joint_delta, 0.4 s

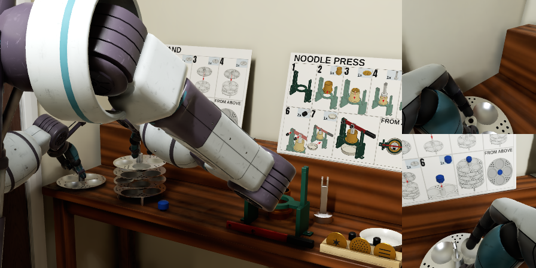R joints 55 29 -62 110 8 -82 115, 719 16 155, 38 45 -81, 78 -62 1, 16, tips 21 31 153, 23 83 155, 9 54 88. L joints 29 20 -14 95 -1 -68 79, 789 274 43, 41 -32 -85, -62 -79 0, 4, tips 22 -40 152, 24 -76 154, 9 -54 89. Torso joints 557. Base. Camera -841 -627 625, 93 28 -24, 29 -96 1

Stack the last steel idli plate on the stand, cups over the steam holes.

R465605525617527479518503t501499500i500503500m500500505 L513513503525532474476496t501491498i501508498m500500495 B500500500
